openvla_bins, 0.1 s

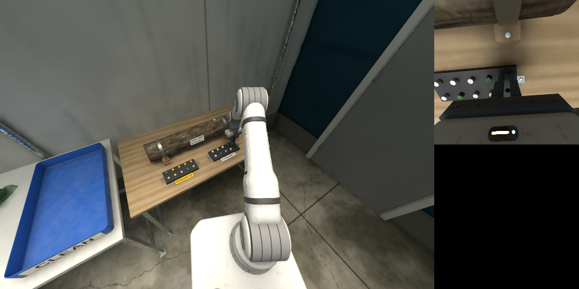R 108 -18 1032, 0 66 75, 86 -38 34, 12. Camera 793, 0 -67 -75

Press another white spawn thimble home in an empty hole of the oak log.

128 128 128 128 128 128 21
